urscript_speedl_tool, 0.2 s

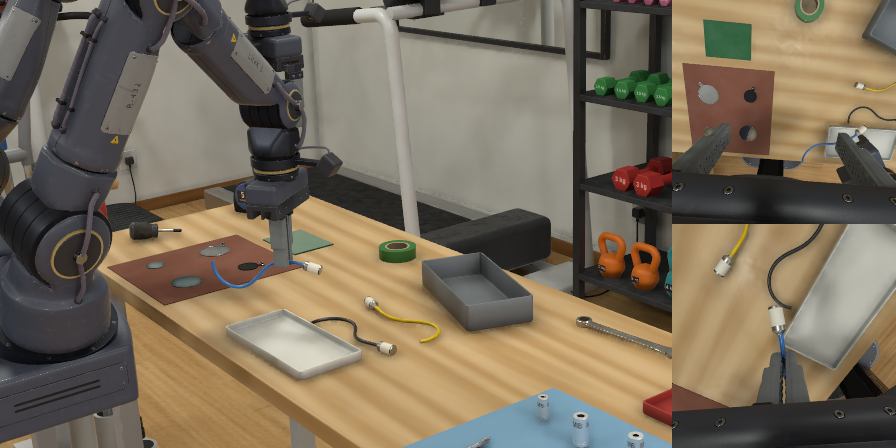R -108 527 1512, 0 100 0, -38 0 -93, 3. L -114 354 1684, 0 100 0, 55 0 -84, 110. Camera 623, -2 30 95, 100 6 0

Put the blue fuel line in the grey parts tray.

speedl(in_tool([0.229, -0.007, -0.027, -0.02, 0.01, 0.89]), a=5) # right
rq_move(255) # right
speedl(in_tool([0.000, 0.000, 0.000, 0.00, 0.00, 0.00]), a=5) # left
rq_move(0) # left
